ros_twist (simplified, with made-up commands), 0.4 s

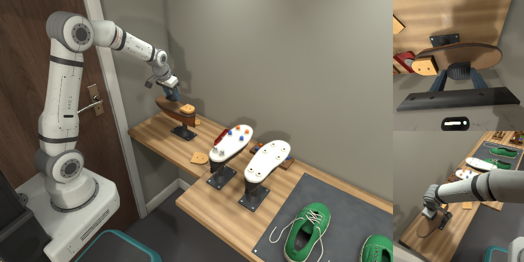R 629 -63 205, 33 -7 -94, 21 98 0, 57. Camera -224 -668 778, 70 39 -60, 48 -88 -1

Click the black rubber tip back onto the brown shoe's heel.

twist: {linear: {x: -0.037, y: -0.177, z: 0.010}, angular: {x: 0.01, y: 0.02, z: 0.00}}
gripper: {position: 0.048}
